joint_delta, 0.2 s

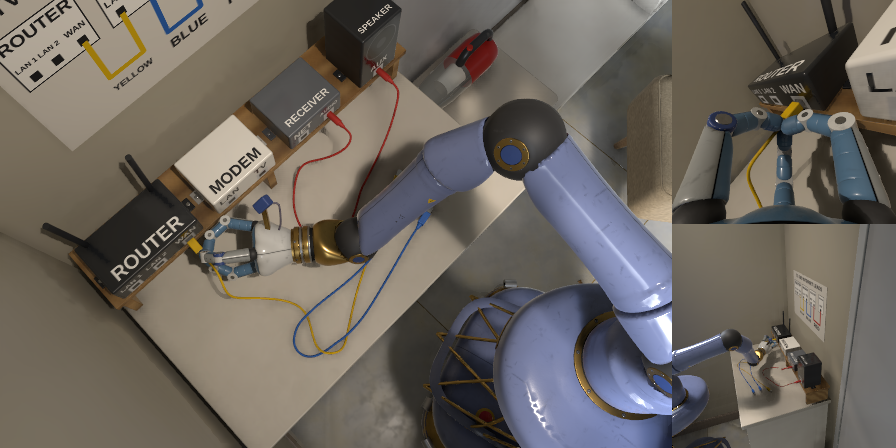R joints 22 69 35 101 138 55 -41, 711 182 102, 82 57 -5, 22 -39 -89, 1, tips 0 -10 133, 5 3 129, -9 6 133. Torso joints 479. Camera 408 256 996, 15 -24 -96, -86 -51 -1

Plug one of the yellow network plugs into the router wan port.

R504508507474490481510499t500509494i494496495m511492491
